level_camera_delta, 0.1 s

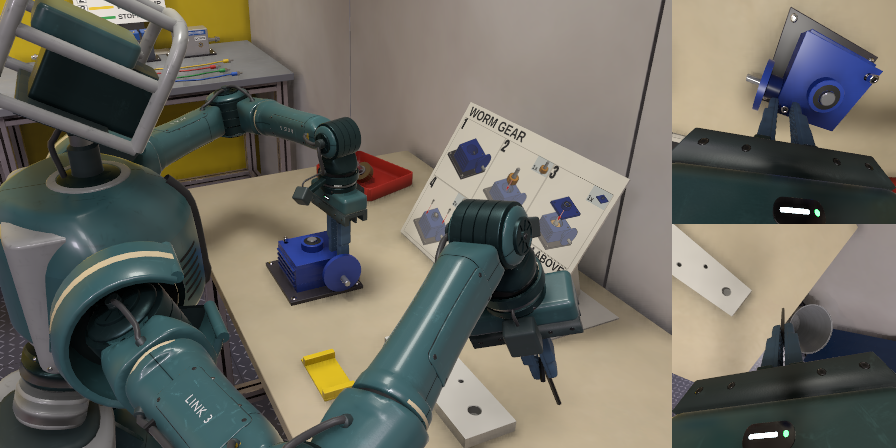R 222 482 572, 40 90 17, 90 -36 -24, 4. L -4 590 1031, -1 100 1, -54 -1 84, 17. Base. Camera 666, -1 47 88, 100 2 0

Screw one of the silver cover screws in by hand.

R500500500500500500496 L500501501500439500500 B500500500
